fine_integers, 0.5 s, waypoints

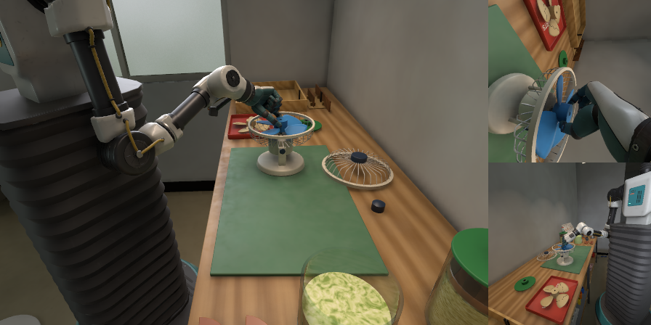R 439 -352 168, 32 -66 -68, 90 43 0, 21, tips 16 22 124, 15 71 125, 7 45 62, -10 43 55, -22 42 51. Base. Camera -258 -802 490, 66 57 -49, 63 -77 -5
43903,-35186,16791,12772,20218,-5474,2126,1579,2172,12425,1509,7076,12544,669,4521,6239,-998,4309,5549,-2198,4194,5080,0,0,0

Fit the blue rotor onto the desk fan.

43804,-35113,15647,12768,20217,-5474,634,1822,4158,11927,1725,5069,12012,672,4440,6293,-1009,4333,5515,-2144,4150,5122,5,7,3
